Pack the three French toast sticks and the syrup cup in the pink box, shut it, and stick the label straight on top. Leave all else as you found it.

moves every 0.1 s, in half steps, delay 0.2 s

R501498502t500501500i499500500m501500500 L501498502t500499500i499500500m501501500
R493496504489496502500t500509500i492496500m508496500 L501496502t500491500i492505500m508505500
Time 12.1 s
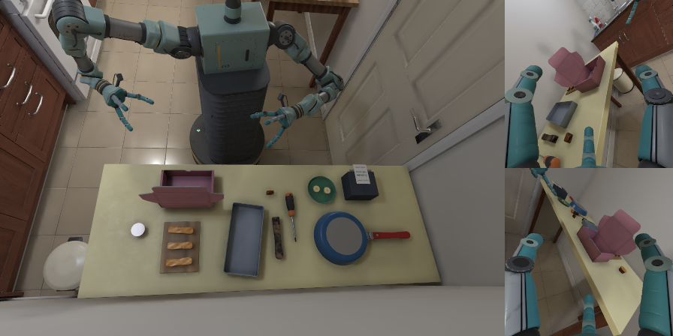C565 R404731407579513441442489419142t500418647i571541647m429541647e371654441 L534730396413509451454524586142t500582647i571459647m429459647e626748478

R483492506474490507500t500512500i490494500m510494500 L501494502t500488500i490506500m510506500
R469488508453482511500t500511500i491494500m509494500 L499490503t500489500i490506500m510505500
R462486508436476515500t500508499i491495499m509495499 L500488504t500492500i491505500m510505500
R460488509424472515500t500506500i491495500m509495500 L500488504t500494500i490506500m510505500
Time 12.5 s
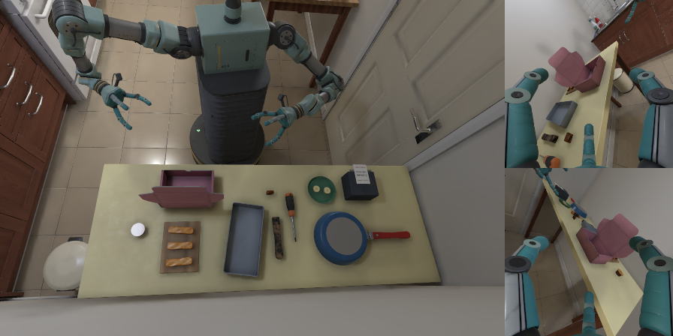C565 R400730408583507445449471419122t500431647i560534647m440534647e369657445 L534729396413509451454524586122t500569647i560465647m440465647e626748477

R466490505420470516500t500505500i491495500m509495500 L501490502t500495500i490506500m509506500
R473494498420470516500t500506500i490494500m510494500 L501492502t500495500i490505500m509506500
R480496491420470516500t500507500i490494500m510494500 L501492502t500493500i490506500m510506500
R490498485420472516500t500508500i490494500m510494500 L501492502t500492500i490506500m510506500
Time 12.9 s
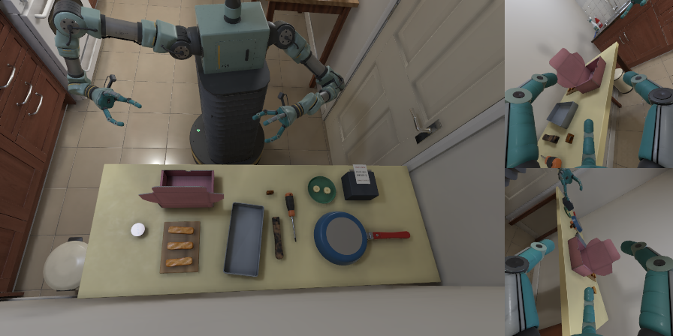C565 R394728409591494459465435433103t500437647i550529647m450529647e361668455 L534728396413509451454524586102t500563647i550471647m450471647e626747477

R498498478419474519500t500508500i490494500m509494500 L502492503t500491500i490506500m510506500
R506500468419476519500t500508500i496498500m504498500 L502494503t500492500i496502500m504502500
R512500459419476521500t500508500i496498500m504498500 Lt500492500i496502500m504502500
R520500449420476523500t500508500 Lt500492500m503501500
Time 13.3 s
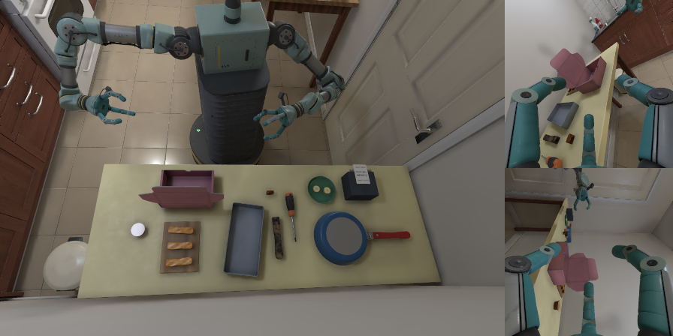C565 R393728405597489480483407469080t500447647i539523647m460523647e357680456 L534727396413509451454524586079t500553647i539478647m461478647e626747477

R523498443419478526500t500503500i494496499m506496499 Lt500498499i494503499m506503499
R527500435420480527500t500514498i480488495m520488495 Lt500486497i480512494m520512494
R529500427420484530500t500504499i496498499m504498499 Lt500497499i497502499m503502499
R531500418422486534500t500501500i505503501m495503501 Lt500486498i489507497m511507497
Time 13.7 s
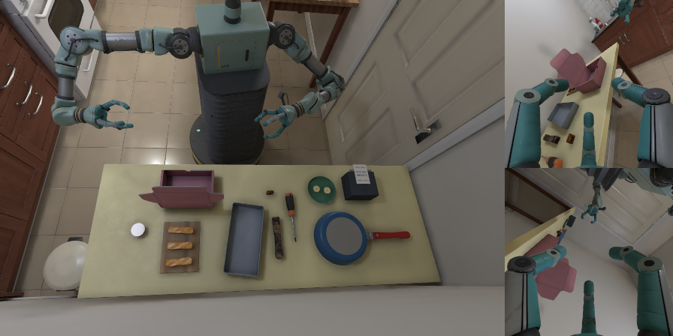C565 R398729394600502500502403523054t500460646i528516645m472516645e357690452 L534727396413509451454524586053t500541645i527484644m473484644e626747476

R532498413423488535500 Lt500502502i510494503m490494503
R530500407423488540500i507504501 Lt500503501i509495502m491495502
R530502402424490541500
R526502396425490543500
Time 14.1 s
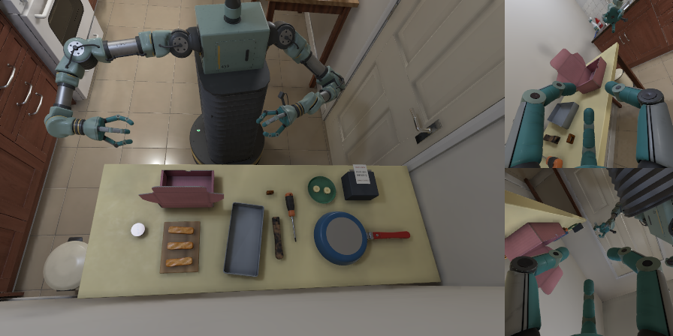C565 R402731380598522503516423561068t500457646i536521647m464521647e358699445 L534727396413509451454524586059t500539646i532482646m468482646e626747477

R525504391427490545500
R522504386426492548500
R518506384427492549500
R515508383428490551500
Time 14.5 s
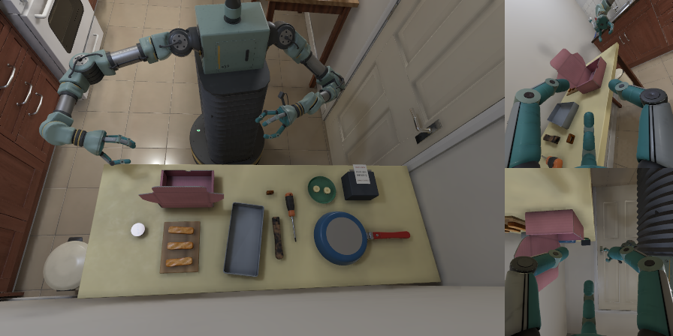C565 R406733360588547493526464590069t500457646i537521647m463521647e363706434 L534727396413509451454524586067t500542646i536479646m464479646e626747477

R514510382431488551500
R513514383433486555500
R511518384434484557500
R511522388438482559500
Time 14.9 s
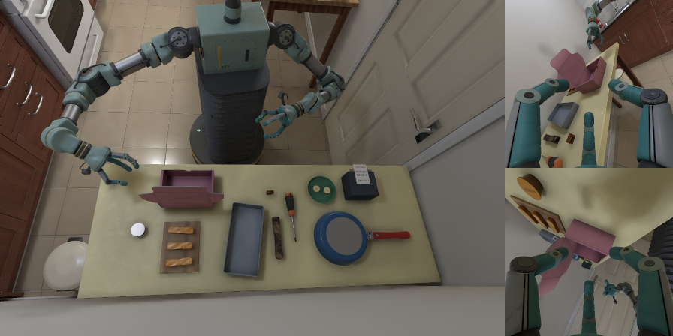C565 R408735337571565474523514596069t500457646i537521647m463521647e370709422 L534727396413509451454524586067t500542646i536479646m464479646e626747477

R514526392439480561500
R515530398443476563500
R518536403446474563500
R520536416452474559500
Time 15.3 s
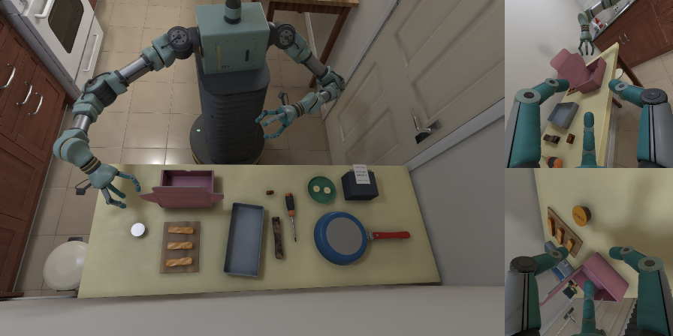C565 R409741314547575453494556583070t500457646i537521647m463521647e378710412 L534727396413509451454524586067t500542646i536479646m464479646e626747477

R521534432460476549500
R515524457472482534500
R507514481486490519500
hold
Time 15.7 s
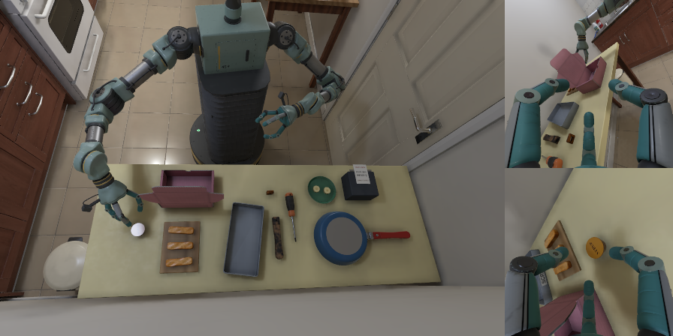C565 R412746302534574442467567567070t500457646i537521647m463521647e384713406 L534727396413509451454524586067t500542646i536479646m464479646e626747477

hold
hold
R502498503
hold
hold
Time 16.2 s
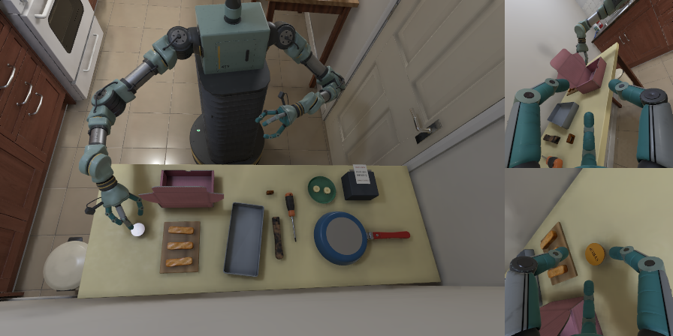C565 R412747301532574441464567565070t500457646i537521646m463521647e385713406 L534727396413509451454524586067t500542646i536479646m464479646e626747477

hold
hold
R500494504 L500494504
R502494506
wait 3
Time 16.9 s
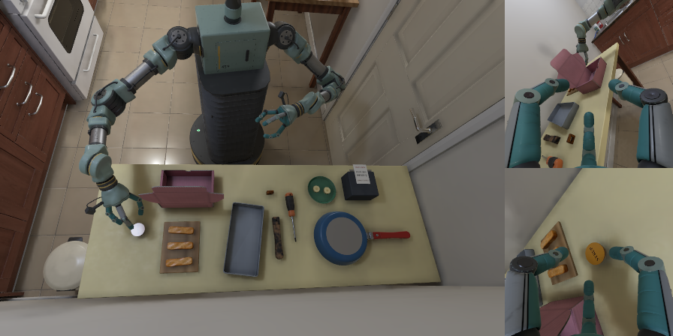C565 R412746302532574441464567565070t500457646i537521647m463521647e384713406 L534727397413509451454524586067t500542646i536479646m464479646e627746477

R511514488
R523534476
R531550466
R531552466
R523546476
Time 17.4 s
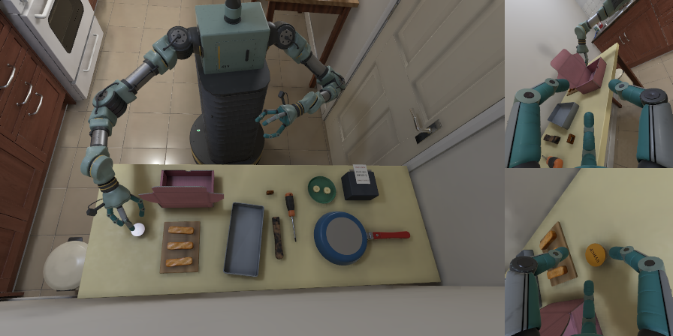C565 R415752298532574441464567565070t500457646i537521647m463521647e389715403 L534727397413509451454524586067t500542646i536479646m464479646e627746477

R516536485
R506520494
hold
R501498502
